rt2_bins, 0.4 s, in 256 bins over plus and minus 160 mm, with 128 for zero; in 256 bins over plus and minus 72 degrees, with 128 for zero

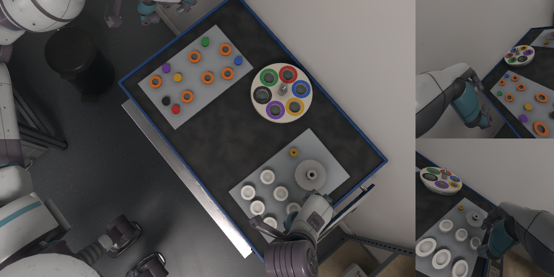R 649 -198 94, 0 0 -100, 100 0 0, 44, tips 22 26 153, 33 90 155, 9 90 154. L 698 391 194, 1 0 -100, -94 35 -1, 25, tips 24 -26 134, 25 -88 135, 8 -54 93. Base. Camera 486 -25 1042, 10 13 -99, 77 -63 0

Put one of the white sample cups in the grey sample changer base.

0 128 128 117 128 128 128 158 128 128 128 128 128 128 128 128 128 128 128 128 128 128 128 205 128 127 127 128 128 128 128 128 128 128 128 128
